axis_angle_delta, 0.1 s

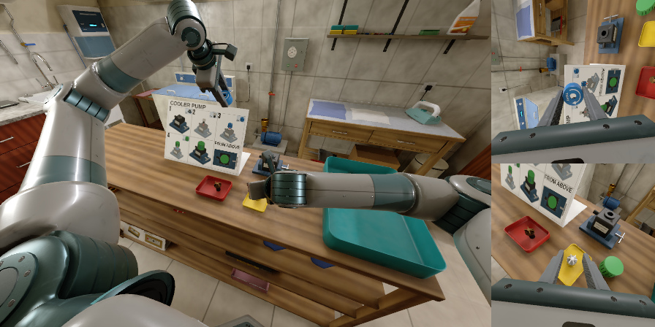R 512 202 937, 52 46 -72, 67 -74 0, 46. L 633 415 1189, 62 12 -78, -72 -31 -62, 45. Camera 129 45 1383, 67 38 -63, 49 -87 0

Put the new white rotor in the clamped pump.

right position: 0.7 0.5 -2.3; rotation: 0.14 0.53 0.83 0.1
left position: 0.0 0.0 0.0; gripper: 3.0
